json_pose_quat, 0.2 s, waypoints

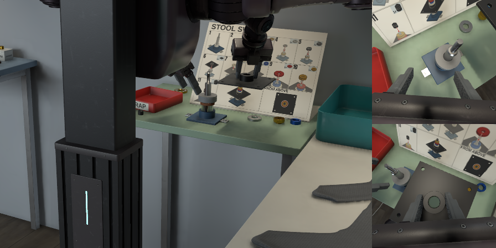R 467 -153 170, 46 25 -85, 48 -88 0, 42. L 472 31 104, 42 -31 -85, -59 -81 0, 79. Base. Camera -1122 -642 560, 87 37 -32, 40 -92 3
{"right": {"position": [0.467, -0.153, 0.170], "rotation": [0.068, -0.933, -0.236, -0.262], "gripper": 0.042}, "left": {"position": [0.472, 0.031, 0.104], "rotation": [0.084, 0.915, -0.298, 0.258], "gripper": 0.079}, "base": [0.000, 0.000, 0.000]}

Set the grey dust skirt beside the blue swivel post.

{"right": {"position": [0.457, -0.194, 0.142], "rotation": [0.067, -0.934, -0.236, -0.262], "gripper": 0.032}, "left": {"position": [0.487, -0.010, 0.104], "rotation": [0.085, 0.915, -0.297, 0.258]}}
